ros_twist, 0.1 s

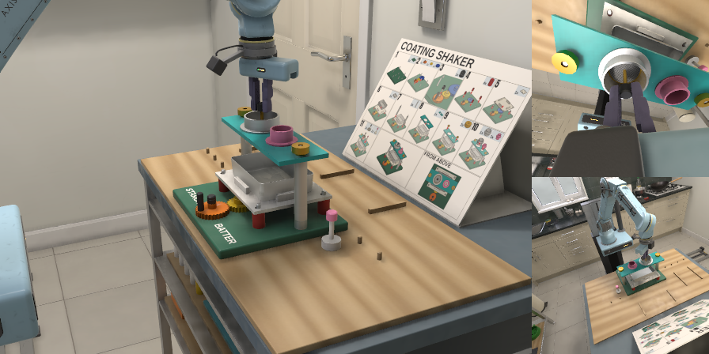R 618 114 1068, 0 0 -100, 51 -86 0, 14. Camera 201 -891 1367, 36 85 -38, 92 -40 -2

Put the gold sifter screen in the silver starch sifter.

twist: {linear: {x: -0.010, y: 0.006, z: -0.025}, angular: {x: 0.00, y: 0.00, z: 0.00}}
gripper: {position: 0.000}
